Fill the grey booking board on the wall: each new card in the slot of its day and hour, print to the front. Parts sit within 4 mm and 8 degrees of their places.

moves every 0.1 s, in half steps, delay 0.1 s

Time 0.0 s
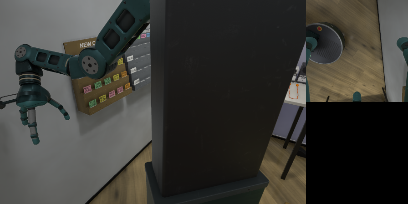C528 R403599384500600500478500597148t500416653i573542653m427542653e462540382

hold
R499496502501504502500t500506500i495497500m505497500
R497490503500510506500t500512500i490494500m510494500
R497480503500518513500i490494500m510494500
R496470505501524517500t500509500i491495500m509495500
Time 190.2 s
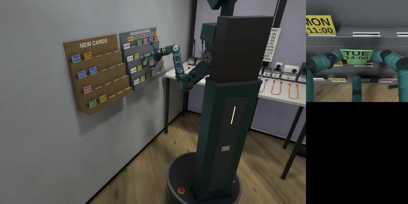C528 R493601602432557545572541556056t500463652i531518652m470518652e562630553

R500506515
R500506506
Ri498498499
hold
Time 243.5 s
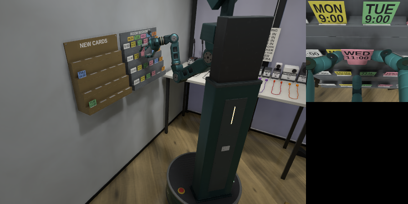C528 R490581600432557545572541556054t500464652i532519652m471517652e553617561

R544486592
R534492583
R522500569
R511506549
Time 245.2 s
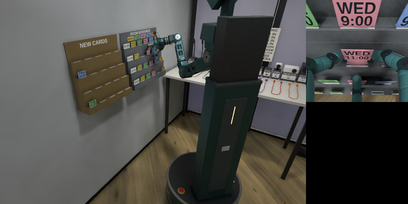C528 R498586625432557546572541556054t500464652i532519652m471517652e565612570

R501526498
R500522500
R500514500
hold
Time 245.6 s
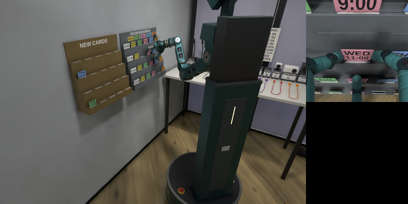C528 R499591624432557546572541556054t500464652i532519652m471517652e565616568

hold
Rt500502500
R502500499t500501500i499499500
R510496495t500499500i501500500
R518494487t500499500i501501500m499501500
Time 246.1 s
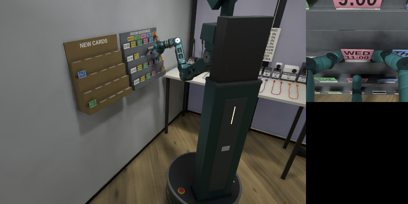C528 R499592624432557546572541556055t500464653i532519652m471517652e566616568

R524494476t500498500i502501500m498501500
R523494463t500494500i505503500m493504500
R505496447i504502500m493504500
R482498434
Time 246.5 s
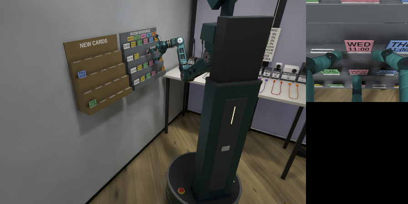C528 R503591620432557546572541556059t500461653i534520652m469518652e568619567

R457502419
R443502410
R435500408
R435500408
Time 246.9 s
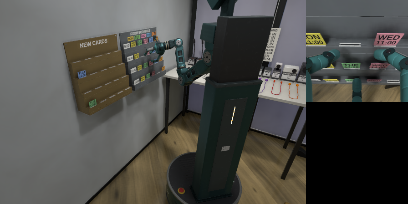C528 R496591604432557546572541556068t500457652i537521652m464521652e562624560

R435500408
R435500408
R437500409
R437500409
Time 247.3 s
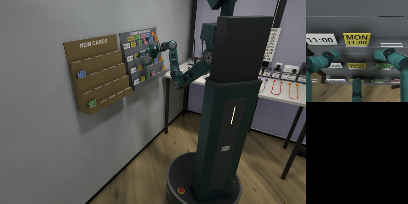C528 R483591585432557546572541556068t500457652i537521652m464521652e550626550

R437500409
R437500409
R437500409
R435500408
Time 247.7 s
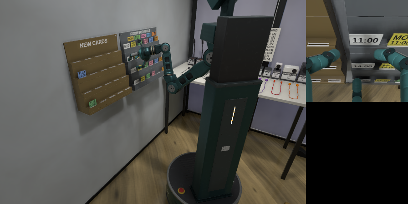C528 R470591566432557546572541556068t500457652i537521652m464521652e540627537

R435498408
R437500409
R437500409
R437500409
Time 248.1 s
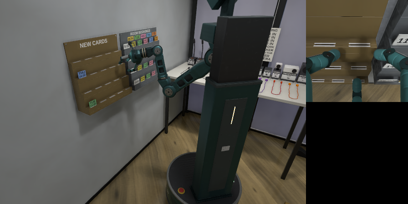C528 R457591547432557546572541556068t500457652i537521652m464521652e532627522

R437498409
R437500409
R437500409
R437498409
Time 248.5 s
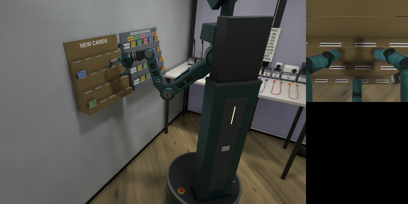C528 R444591528432557546572541556068t500457652i537521652m464521652e526624508

R437500409
R435500408
R438500407
R439498409
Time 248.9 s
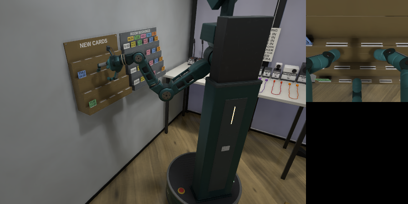C528 R431591509432557546572541556068t500457652i537521652m464521652e521619496

R441498418
R442496433
R446498455
R453502476
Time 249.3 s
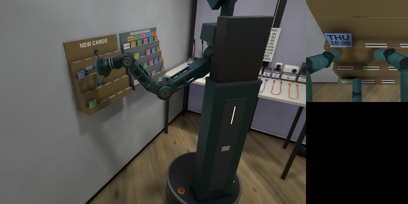C528 R419591492432557546572541556068t500457652i537521652m464521652e517610486

R461506497
R468506509
R477504516
R483502514
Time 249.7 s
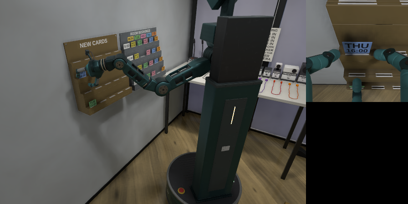C528 R410591489432557546572541556068t500457652i537521652m464521652e514604485

R491500508
hold
R500500500
R500500500
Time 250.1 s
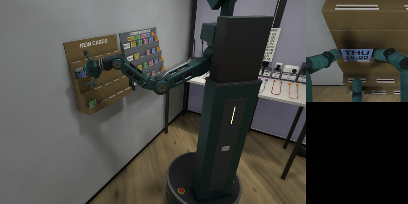C528 R408592491432557546572541556068t500457652i537521652m464521652e513603486

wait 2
Rt500505500i496498500m504498500
hold
Rt500505500i496498500
Rt500504500i496498500m504498500
hold
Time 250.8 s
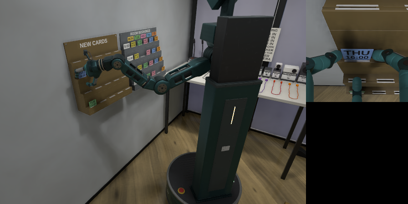C528 R408592491432557546572541556060t500462653i533519652m467519652e513603486

Ri497498499
R500496500t500503499i496498499m502499500
R500490500
R500478500
R500464500
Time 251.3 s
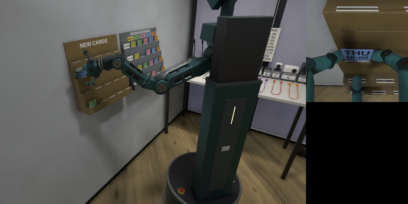C528 R408591491432557546572541556055t500464652i532518652m470517652e513602486

R502452501
R504448499
R513454500
R524468505
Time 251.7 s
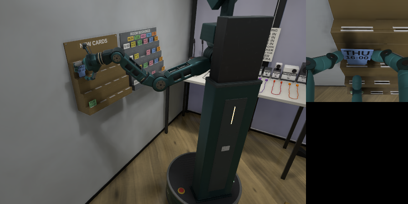C528 R408582491432557546572541556055t500464652i532518652m471517652e511597485

R540486520
R559504540
R570518560
R574524576
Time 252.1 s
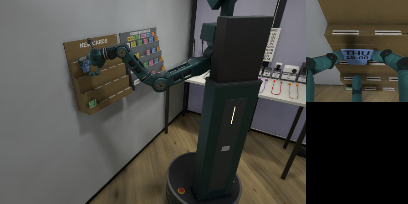C528 R416579495432557545572541556055t500464652i532518652m471517652e512601487

R573528584
R571528585
R569528587
R569526587
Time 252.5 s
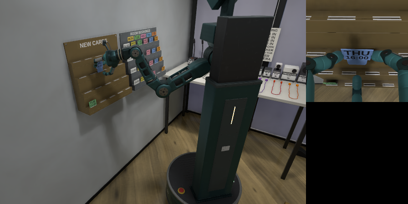C528 R430584511431557545571542556055t500464652i532518652m471517652e518614497

R570528587
R570528587
R569526587
R567526586
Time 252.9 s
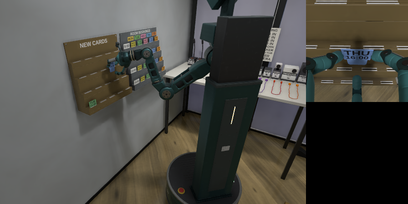C528 R444590529431557545572541556055t500464652i532518652m471517652e526623509

R569526587
R570526587
R569526585
R569528585
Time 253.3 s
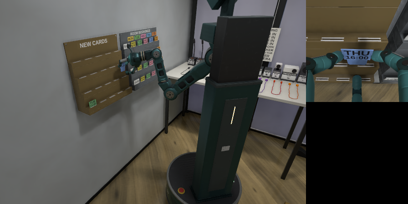C528 R458595547431557546572541556055t500464652i532518652m471517652e535630522

R569528585
R569526587
R569526587
R569526585
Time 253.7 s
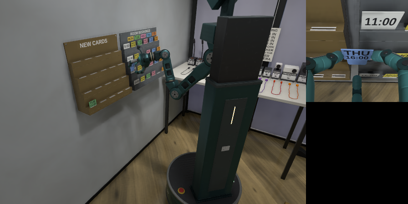C528 R472600564432557546572541556055t500464652i532518652m471517652e547635532

R569526585
R567526584
R569526587
R569528587
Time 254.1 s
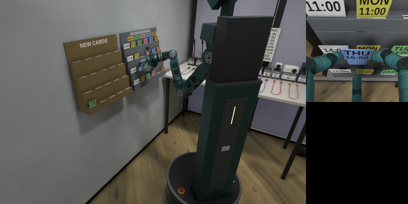C528 R486606582432557546572541556055t500464652i532518652m471517652e559637540

R569528585
R569526585
R569526585
R567526586501502498500
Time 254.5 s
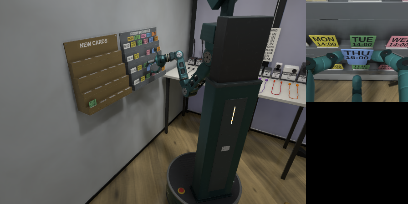C528 R501611600432557545572541556055t500464652i532518652m471517652e570638546

R564526587
R559524590
R550524585500500500500
R538522578
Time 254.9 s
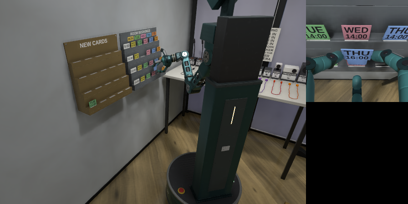C528 R514617618432557546572541556055t500464652i532518652m471517652e577634553

R526522562
R514520546
R506518529
R502510515
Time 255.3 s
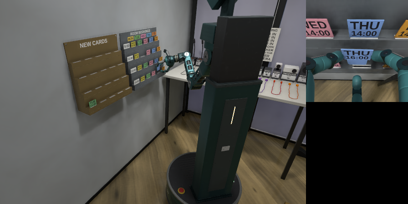C528 R519621631432557545572541556055t500464652i532518652m471517652e581630559

R501506504
R502504501
R500504500
hold
